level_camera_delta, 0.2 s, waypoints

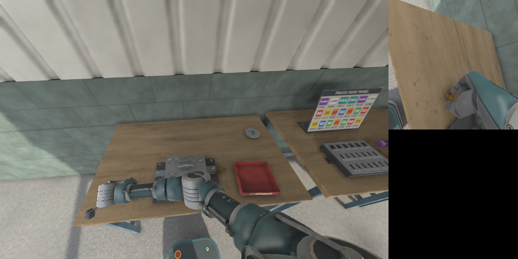R -303 715 207, 38 92 -6, -57 28 77, 10, tips 15 29 124, 15 65 125, 6 43 75, -10 40 67, -21 39 60. Base. Head -8 47. Camera 1568, 0 73 68, 100 0 0

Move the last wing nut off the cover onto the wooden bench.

R500510500500500500501t500500500i500500500m500500500r500500500l500500500 B500500500
